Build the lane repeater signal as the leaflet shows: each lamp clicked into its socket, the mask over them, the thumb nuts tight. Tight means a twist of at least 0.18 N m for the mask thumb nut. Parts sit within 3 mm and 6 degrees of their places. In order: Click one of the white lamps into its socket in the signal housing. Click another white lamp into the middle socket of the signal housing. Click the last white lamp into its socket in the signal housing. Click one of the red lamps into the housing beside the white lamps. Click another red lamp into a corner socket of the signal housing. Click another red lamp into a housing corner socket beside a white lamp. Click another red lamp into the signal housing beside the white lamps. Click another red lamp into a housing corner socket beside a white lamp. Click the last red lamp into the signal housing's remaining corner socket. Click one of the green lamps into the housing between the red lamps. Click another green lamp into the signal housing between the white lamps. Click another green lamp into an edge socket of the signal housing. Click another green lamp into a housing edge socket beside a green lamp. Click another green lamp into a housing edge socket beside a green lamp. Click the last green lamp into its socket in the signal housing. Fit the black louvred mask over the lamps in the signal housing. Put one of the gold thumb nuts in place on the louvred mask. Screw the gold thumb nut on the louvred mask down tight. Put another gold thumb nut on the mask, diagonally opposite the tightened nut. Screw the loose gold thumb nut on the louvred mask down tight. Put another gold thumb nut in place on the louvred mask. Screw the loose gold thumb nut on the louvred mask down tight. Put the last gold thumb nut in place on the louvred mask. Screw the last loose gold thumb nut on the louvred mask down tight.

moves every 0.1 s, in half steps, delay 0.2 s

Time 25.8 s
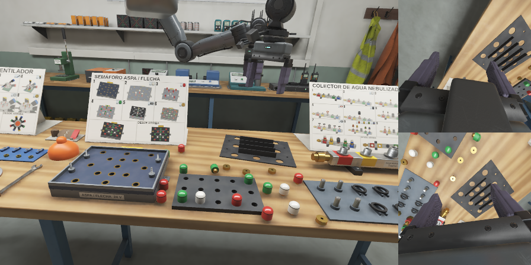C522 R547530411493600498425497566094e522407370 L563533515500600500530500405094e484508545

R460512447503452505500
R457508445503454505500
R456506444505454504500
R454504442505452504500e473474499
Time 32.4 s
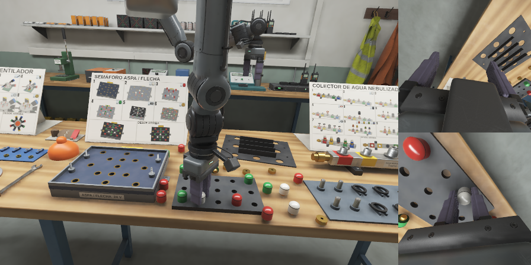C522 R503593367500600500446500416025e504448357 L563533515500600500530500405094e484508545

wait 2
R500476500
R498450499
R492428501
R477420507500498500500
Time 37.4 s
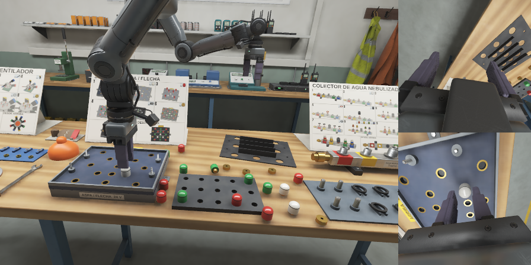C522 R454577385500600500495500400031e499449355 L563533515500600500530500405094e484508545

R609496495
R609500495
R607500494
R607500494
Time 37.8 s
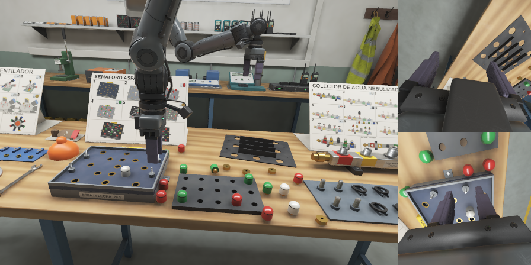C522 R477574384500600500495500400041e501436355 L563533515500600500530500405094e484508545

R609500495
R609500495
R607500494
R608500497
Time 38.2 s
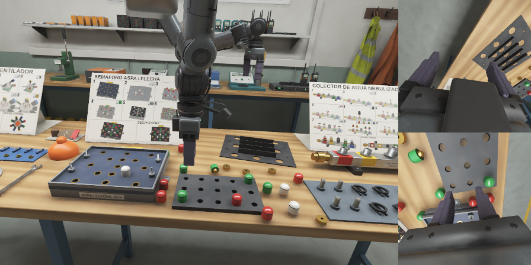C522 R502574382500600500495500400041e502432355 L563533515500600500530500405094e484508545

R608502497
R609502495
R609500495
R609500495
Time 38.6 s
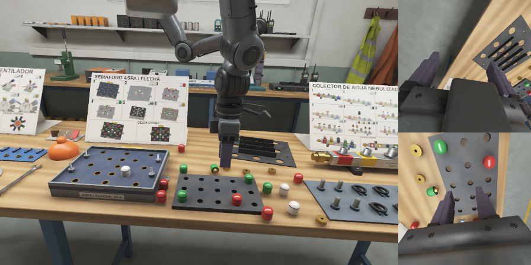C522 R526574381500600500495500400041e504437356 L563533515500600500530500405094e484508545

R609502495
R605504495
R593514496
R577526498e540548527
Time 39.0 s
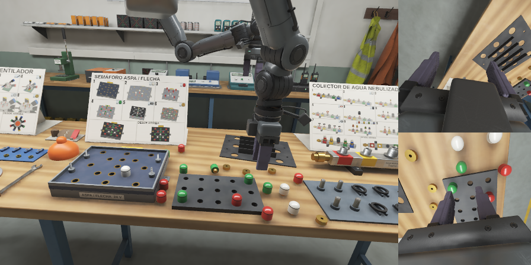C522 R552574380500600500495500400041e510446359 L563533515500600500530500405094e484508545

R548540501
R524542499
R504530498
R501510498
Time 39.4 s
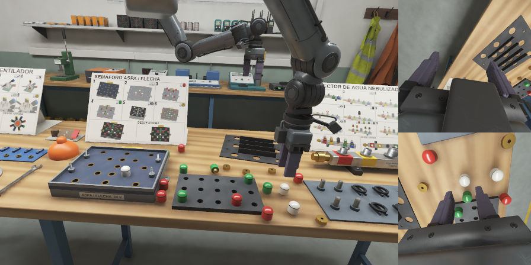C522 R564581380500600500495500400041e517456364 L563533515500600500530500405094e484508545

hold
hold
R498510499
R498522499
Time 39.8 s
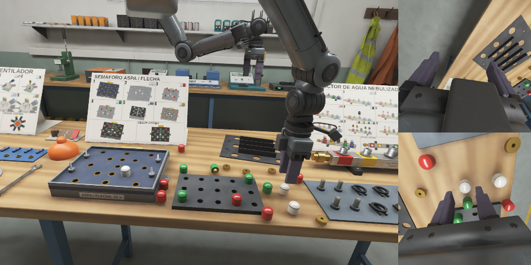C522 R564583379500600500495500400041e518457365 L563533515500600500530500405094e484508545

R500536500
R500544500
R499540502
R500528500
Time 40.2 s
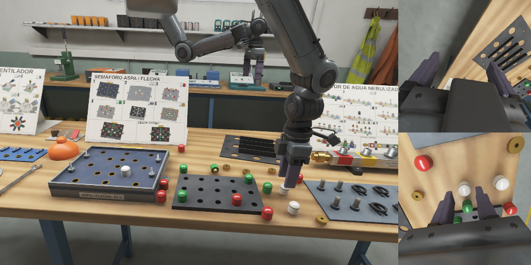C522 R564589379500600500495500400041e519462367 L563533515500600500530500405094e484508545

R500514500
hold
hold
R500500500500500500460
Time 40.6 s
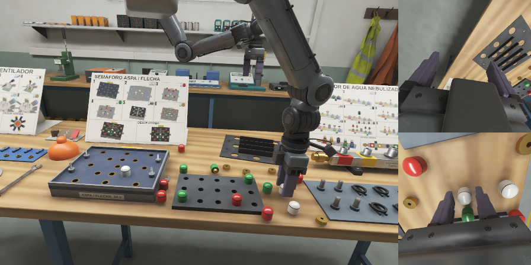C522 R564594379500600500495500400041e520465369 L563533515500600500530500405094e484508545

hold
hold
hold
hold
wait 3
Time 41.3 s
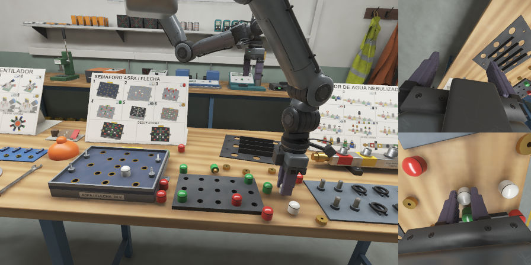C522 R564594379500600500495500400024e520465369 L563533515500600500530500405094e484508545

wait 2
R500474500
R498444499
R488422498
R469416503
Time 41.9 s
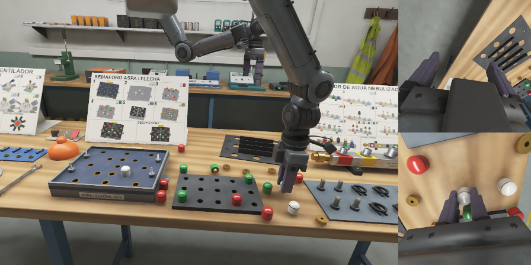C522 R564588379500600500496500400024e518460366 L563533515500600500530500405094e484508545

R436436510
R407464513
R392486516
R391494515
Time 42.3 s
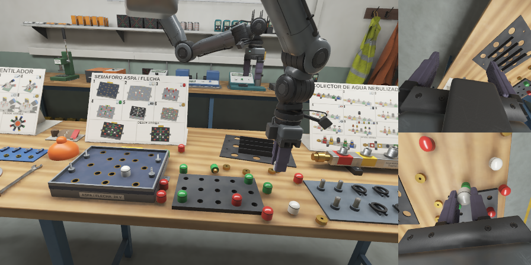C522 R551574381500600499496499400024e510446359 L563533515500600500530500405094e484508545

R391498515
R391500515
R391500515
R391500515
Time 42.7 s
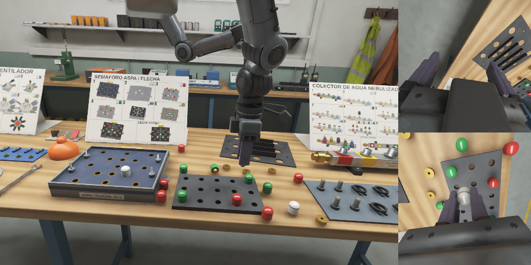C522 R527574384500600500495500400024e504438356 L563533515500600500530500405094e484508545

R392500513
R392500513
R391500515
R391500515
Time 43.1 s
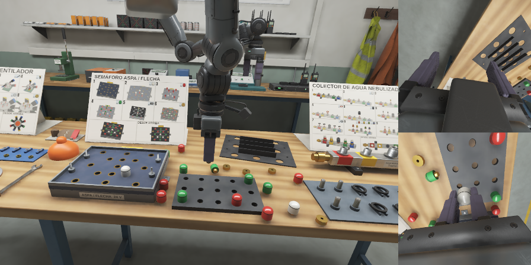C522 R503574387500600500495500400024e502434355 L563533515500600500530500405094e484508545

R391500515
R393500514
R393500514
R391500515
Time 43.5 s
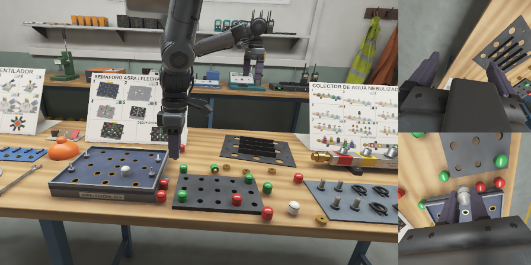C522 R479574391500600500495500400024e501439355 L563533515500600500530500405094e484508545

R391502515
R393504514e481582511
R399508514
R415516513
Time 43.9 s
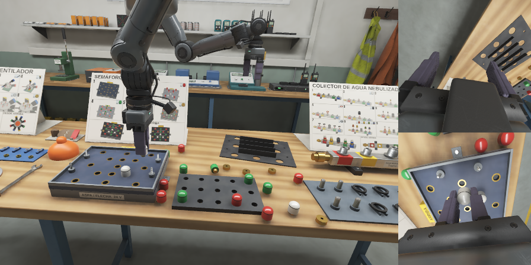C522 R454574394500600500495500400024e498454356 L563533515500600500530500405094e484508545

R434526508
R461532504
R485522503
R496508502
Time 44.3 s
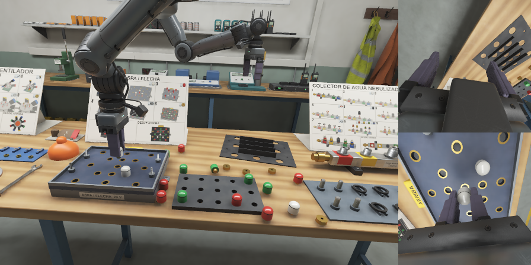C522 R439579396500600500496500400024e492469360 L563533515500600500530500405094e484508545

hold
hold
R501510498500502500500
R501520498
R500522500
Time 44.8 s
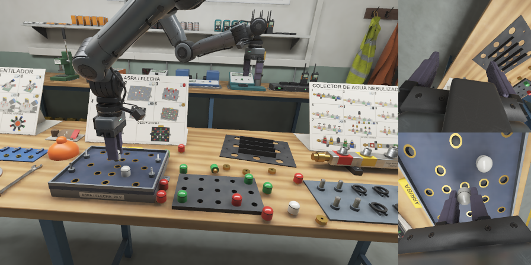C522 R439580396500600500495500400024e491470360 L563533515500600500530500405094e484508545

R500520500
R500518500
R500518500
R500516500
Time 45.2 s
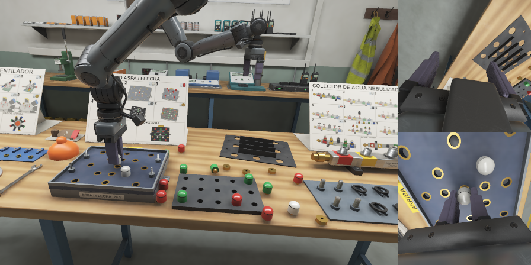C522 R439585396500600500495500400024e491473361 L563533515500600500530500405094e484508545

R500516500
R500512500
hold
R500504500
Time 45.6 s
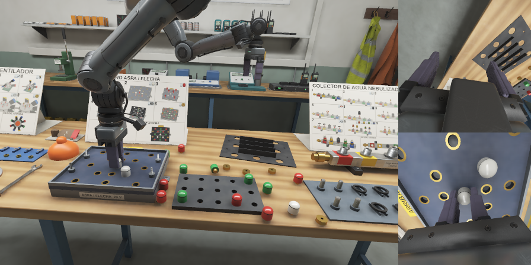C522 R439587396500600500494500400024e491474362 L563533515500600500530500405094e484508545

R500498500
R500496500
hold
hold
R500496500500500500515
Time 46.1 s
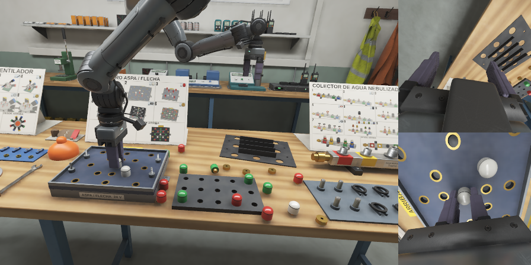C522 R439587396500600500495500400024e491474362 L563533515500600500530500405094e484508545

R500496500500500500507
hold
hold
hold
hold
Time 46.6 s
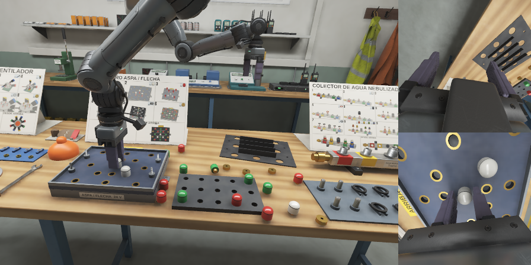C522 R439587396500600500495500400031e491473362 L563533515500600500530500405094e484508545

R500496500
R500474500
R505452497
R536444488
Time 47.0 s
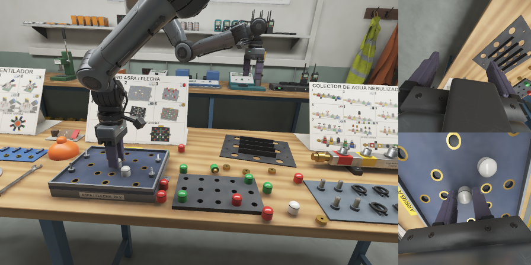C522 R439584396500600500495500400031e491472361 L563533515500600500530500405094e484508545

R570450480500500500510
R594468473
R602488472
R605498472
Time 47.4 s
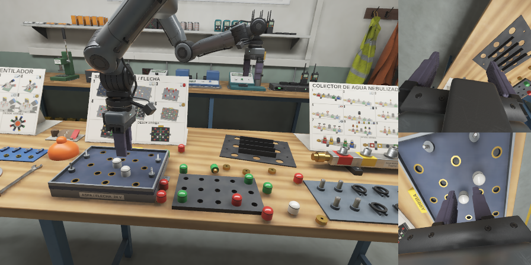C522 R452574392500600499495499400032e497454356 L563533515500600500530500405094e484508545

R605500469
R605500469
R605500469
R605500469
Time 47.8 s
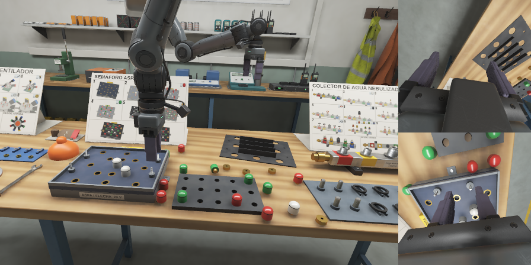C522 R476574385500600500495500400041e501438355 L563533515500600500530500405094e484508545

R605500469
R606500470
R605500472
R605500469
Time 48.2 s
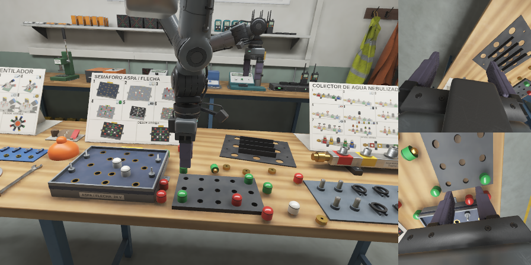C522 R499574379500600500495500400041e501431355 L563533515500600500530500405094e484508545

R605500469
R606500470
R606500470
R605500472
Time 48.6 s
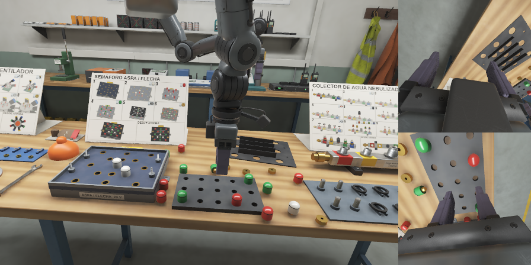C522 R522574372500600500495500400041e502433355 L563533515500600500530500405094e484508545

R604500470
R604502470
R604506470
R593516474
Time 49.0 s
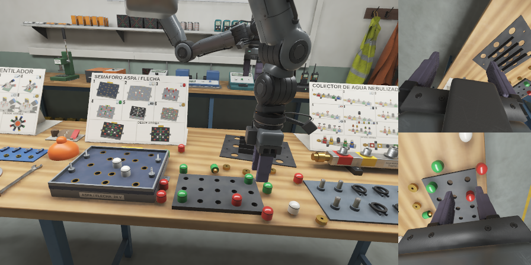C522 R546574365500600500494500400041e507440357 L563533515500600500530500405094e484508545

R576526479
R550538486
R523544493e526540521
R507530498
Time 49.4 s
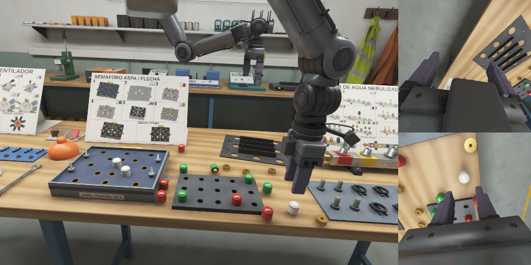C522 R562579360500600500494500400041e513453361 L563533515500600500530500405094e484508545

hold
hold
R498500499
R499502502
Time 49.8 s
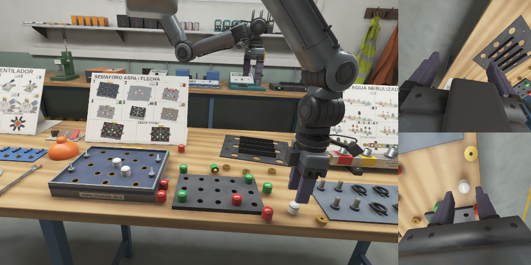C522 R563583360500600500495500400041e516456363 L563533515500600500530500405094e484508545

R499510502
R499520502500498500500
R500536500
R500546500
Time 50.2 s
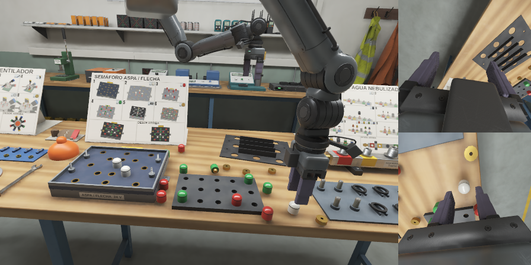C522 R563585360500600500495500400041e516457364 L563533515500600500530500405094e484508545

R499540502
R500528500
R501514498
R500506500
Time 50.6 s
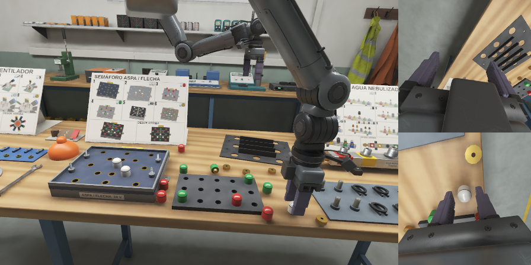C522 R563594360500600500495500400041e518464368 L563533515500600500530500405094e484508545

hold
R498500499500500500460
hold
hold
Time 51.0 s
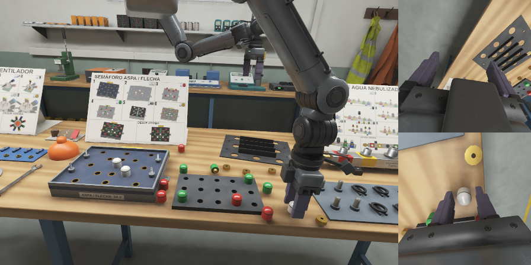C522 R563594360500600500495500400041e518465368 L563533515500600500530500405094e484508545

hold
hold
hold
hold
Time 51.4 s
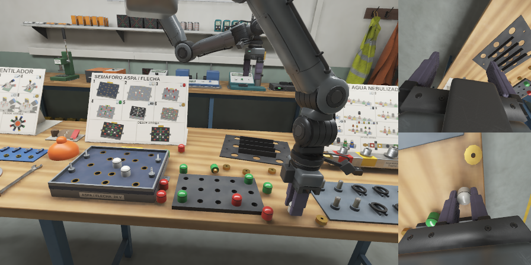C522 R563594360500600500495500400024e518465368 L563533515500600500530500405094e484508545

hold
R502474501
R499444502
R487420500
R469416503
R439436512
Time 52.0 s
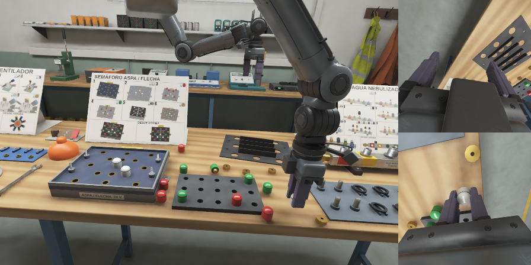C522 R562584360500600499495499400024e515455363 L563533515500600500530500405094e484508545

R408464518
R393486521
R391494520
R393498521
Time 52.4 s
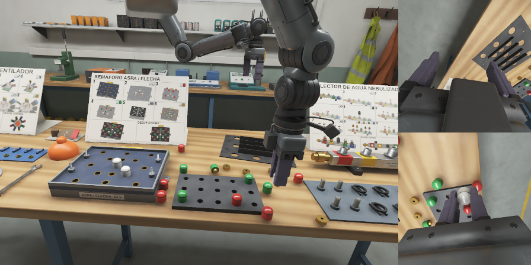C522 R544574364500600499495499400024e506440356 L563533515500600500530500405094e484508545

R393500521
R391502520
R392500519
R394500520
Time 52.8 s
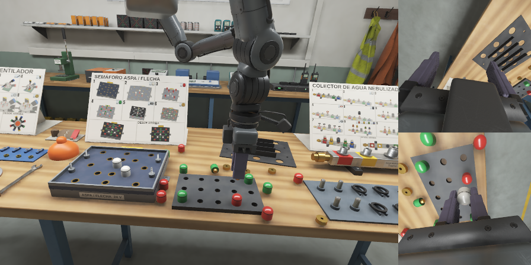C522 R520574368500600500495500400024e502432355 L563533515500600500530500405094e484508545

R394500520
R393500521
R391500520
R391500520
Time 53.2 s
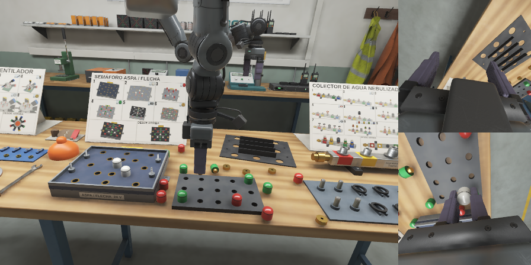C522 R496574373500600500495500400024e501430355 L563533515500600500530500405094e484508545

R394500520
R394500520
R391500520
R391500520
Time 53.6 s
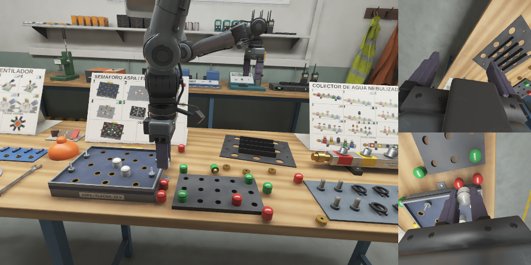C522 R473574377500600500495500400024e500436355 L563533515500600500530500405094e484508545

R394502520
R394502520
R394504520
R401510518
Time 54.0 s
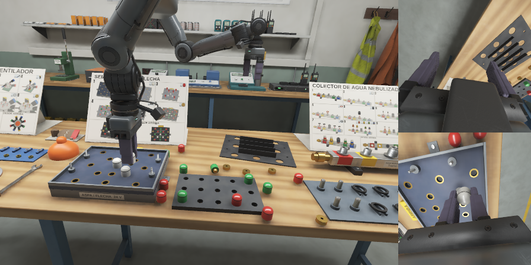C522 R449574382500600500495500400024e497452355 L563533515500600500530500405094e484508545

R412516516
R437526514
R462534508
R485524503
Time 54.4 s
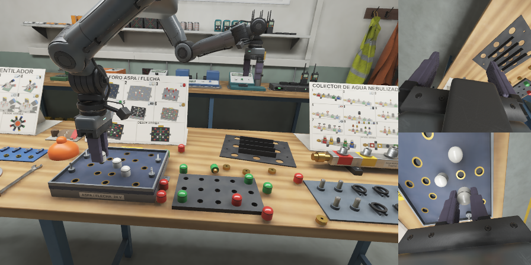C522 R430578385500600500495500400024e487468358 L563533515500600500530500405094e484508545

hold
hold
hold
R502510501
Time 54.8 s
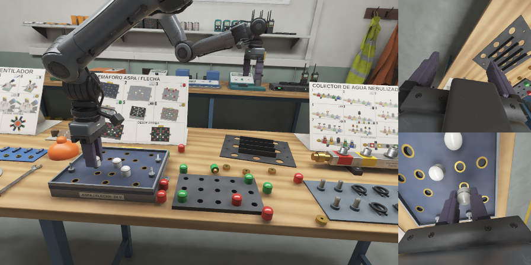C522 R428581386500600500495500400024e485471360 L563533515500600500530500405094e484508545

R502518501501502498500
R502522501
R498520499
R500518500
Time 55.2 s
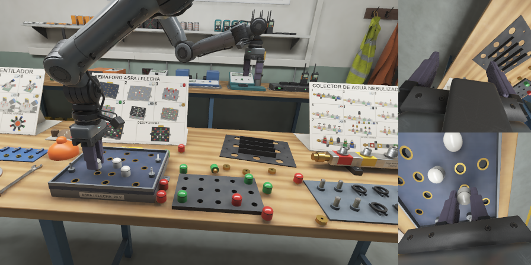C522 R428584386501600500495500400024e485473360 L563533515500600500530500405094e484508545

R500518500
R500518500
R500516500e504514508
R500512500
